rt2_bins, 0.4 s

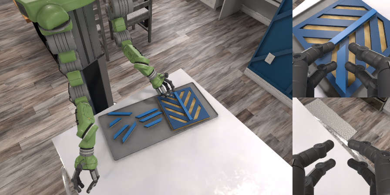R 534 -546 117, 43 -61 -67, -82 -57 0, 22, tips 18 -19 147, 18 19 147, -18 18 146, -18 -18 147. L 501 134 91, 68 23 -70, 32 -95 0, 21, tips 18 19 146, 18 -19 147, -18 -14 145, -18 14 145. Base. Camera 893 -578 1108, -38 47 -80, 77 64 1

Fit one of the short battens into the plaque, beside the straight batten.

0 128 128 128 128 128 128 210 128 128 128 128 128 128 128 128 128 128 128 128 137 141 123 128 129 121 212 128 128 128 128 128 128 128 128 128 128 128 128 128 128 128
